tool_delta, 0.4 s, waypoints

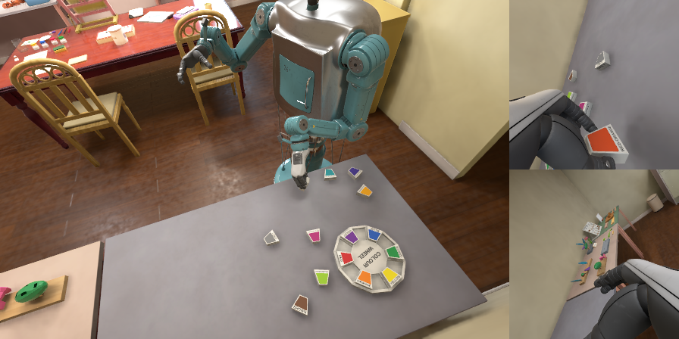R -272 460 825, 29 14 -95, -94 20 -27, 96, tips 15 -12 123, 21 106 124, 4 106 125. L 105 786 530, 33 94 -9, 27 0 96, 20, tips 15 -22 124, 15 -69 125, 6 -44 67. Base. Camera 867, -9 79 61, 99 11 0

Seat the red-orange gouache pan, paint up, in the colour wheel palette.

L497499498500534500485t501490498i501510498m500500497 B500500500
